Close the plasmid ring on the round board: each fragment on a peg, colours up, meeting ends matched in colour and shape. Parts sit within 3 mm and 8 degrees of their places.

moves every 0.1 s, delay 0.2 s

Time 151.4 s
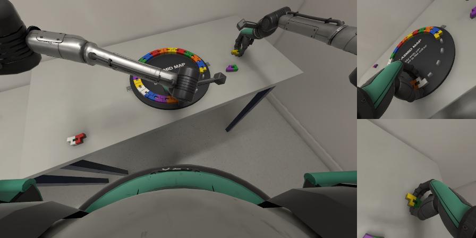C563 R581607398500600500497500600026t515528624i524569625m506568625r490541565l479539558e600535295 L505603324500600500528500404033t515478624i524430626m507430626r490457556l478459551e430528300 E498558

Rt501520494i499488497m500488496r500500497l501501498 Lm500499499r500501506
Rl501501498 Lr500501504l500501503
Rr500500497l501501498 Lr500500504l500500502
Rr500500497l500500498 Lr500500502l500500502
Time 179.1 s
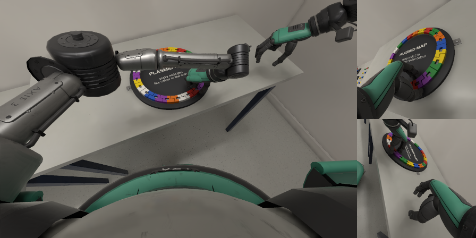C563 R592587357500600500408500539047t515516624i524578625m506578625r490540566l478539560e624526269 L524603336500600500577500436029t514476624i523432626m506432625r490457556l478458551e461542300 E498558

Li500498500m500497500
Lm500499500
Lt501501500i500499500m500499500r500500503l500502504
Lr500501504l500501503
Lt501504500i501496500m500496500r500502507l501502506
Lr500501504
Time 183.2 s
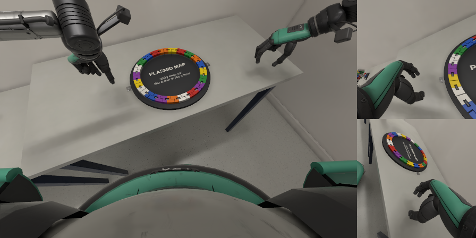C563 R592588357500600500408500539047t515516624i524578625m506578625r490540566l478539560e623526269 L443578330500600500576500436047t515484624i524422626m506422625r490460566l479461559e389517271 E498558

hold
hold
hold
hold
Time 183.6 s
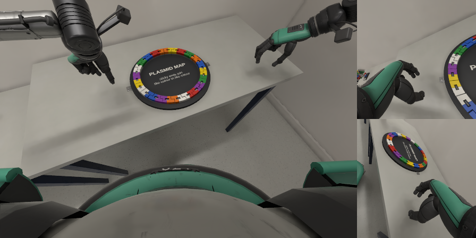C563 R592588357500600500408500539047t515516624i524578625m506578625r490540566l478539560e623526269 L443578330500600500576500436047t515484624i524422626m506422625r490460566l479461559e389517271 E498558

done
